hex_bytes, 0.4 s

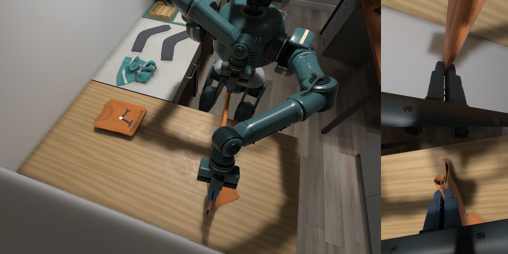R 174 613 538, 0 100 -1, 97 0 -24, 3. L 73 613 109, -11 87 -48, 97 0 -23, 4. Base. Camera 1673, 1 87 50, 100 -1 0

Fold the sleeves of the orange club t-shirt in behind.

7F075963F80E805746FFF72B8976817B480F75CF7F800800800
